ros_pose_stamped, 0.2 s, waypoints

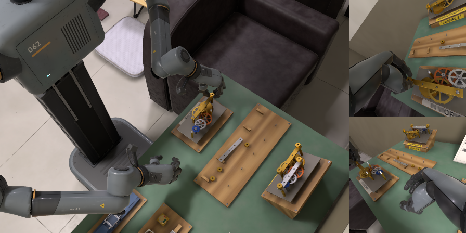R 440 19 63, -39 55 -74, 90 41 -16, 30, tips 17 23 123, 26 70 125, 6 70 125, -15 71 121. L 407 302 95, 2 3 -100, -72 -69 -4, 8, tips 16 -35 123, 25 -59 124, 6 -59 124, -14 -43 56. Base. Camera 793 -230 1158, -35 32 -88, 75 66 -7
right_pose: {position: {x: 0.4395, y: 0.0194, z: 0.0632}, orientation: {x: -0.526, y: -0.769, z: -0.126, w: 0.340}}
right_gripper: {position: 0.0300}
right_thumb: {thumb_x: 0.0171, thumb_y: 0.0235, thumb_z: 0.1235}
right_index: {index_x: 0.0256, index_y: 0.0698, index_z: 0.1247}
right_middle: {middle_x: 0.0056, middle_y: 0.0701, middle_z: 0.1245}
right_ring: {ring_x: -0.0147, ring_y: 0.0706, ring_z: 0.1212}
left_pose: {position: {x: 0.4074, y: 0.3019, z: 0.0949}, orientation: {x: -0.920, y: 0.392, z: -0.005, w: 0.019}}
left_gripper: {position: 0.0078}
left_thumb: {thumb_x: 0.0159, thumb_y: -0.0346, thumb_z: 0.1232}
left_index: {index_x: 0.0246, index_y: -0.0586, index_z: 0.1235}
left_middle: {middle_x: 0.0056, middle_y: -0.0592, middle_z: 0.1240}
left_ring: {ring_x: -0.0135, ring_y: -0.0425, ring_z: 0.0563}
base: {forward: 0.0000, left: 0.0000, turn_left: 0.000}

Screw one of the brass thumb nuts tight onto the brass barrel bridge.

right_pose: {position: {x: 0.4401, y: 0.0198, z: 0.0633}, orientation: {x: -0.526, y: -0.770, z: -0.126, w: 0.340}}
right_gripper: {position: 0.0302}
right_thumb: {thumb_x: 0.0171, thumb_y: 0.0232, thumb_z: 0.1235}
right_index: {index_x: 0.0255, index_y: 0.0693, index_z: 0.1249}
right_middle: {middle_x: 0.0056, middle_y: 0.0696, middle_z: 0.1246}
right_ring: {ring_x: -0.0150, ring_y: 0.0701, ring_z: 0.1212}
left_pose: {position: {x: 0.4079, y: 0.3026, z: 0.0938}, orientation: {x: -0.920, y: 0.392, z: -0.005, w: 0.019}}
left_gripper: {position: 0.0000}
left_thumb: {thumb_x: 0.0179, thumb_y: -0.0476, thumb_z: 0.1192}
left_index: {index_x: 0.0246, index_y: -0.0532, index_z: 0.1222}
left_middle: {middle_x: 0.0056, middle_y: -0.0523, middle_z: 0.1210}
left_ring: {ring_x: -0.0134, ring_y: -0.0424, ring_z: 0.0564}
